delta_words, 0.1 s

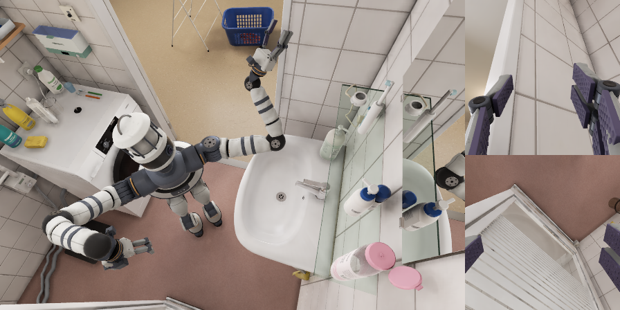R -428 926 122, 0 100 0, 89 0 46, 120. L 118 597 836, 45 -86 24, 52 3 -85, 66. Camera 2053, -8 87 48, 100 9 0

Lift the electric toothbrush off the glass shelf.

R right 0 tipaway 0 L right 9 up 15 near 19 tipaway 3 cw 3 tipleft 6
